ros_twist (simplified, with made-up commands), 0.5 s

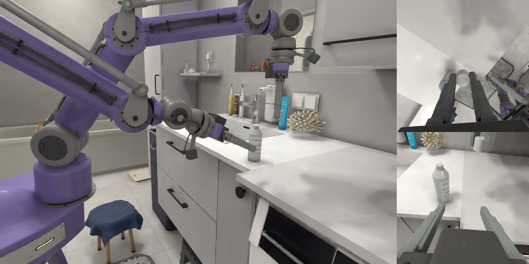R 361 478 89, 42 79 -46, 88 -47 0, 68. L 430 558 179, 0 0 -100, 21 -98 0, 25. Camera 614 -134 283, -54 81 -24, 83 56 1

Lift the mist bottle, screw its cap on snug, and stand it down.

right_twist: {linear: {x: -0.053, y: 0.123, z: -0.017}, angular: {x: 0.00, y: 0.00, z: 0.02}}
right_gripper: {position: 0.068}
left_twist: {linear: {x: -0.131, y: 0.070, z: 0.058}, angular: {x: 0.01, y: 0.01, z: 0.20}}
left_gripper: {position: 0.019}
